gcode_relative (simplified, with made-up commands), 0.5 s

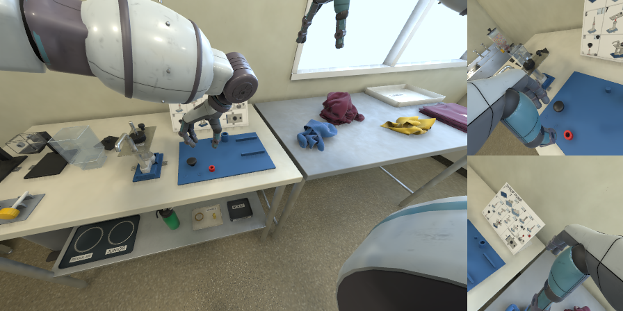R 599 -621 412, 0 0 -100, 100 0 0, 119, tips 21 -14 152, 30 130 154, 6 130 155. L 639 -191 142, 0 1 -100, -71 -70 -1, 55, tips 22 -20 153, 34 -96 154, 9 -96 154. Base. Camera 219 -46 479, 62 -40 -68, -54 -84 0

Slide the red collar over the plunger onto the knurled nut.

T2 G91 G1 X-8.0 Y-8.2 Z-63.2 A0.0 B0.0 C0.0 S55.7
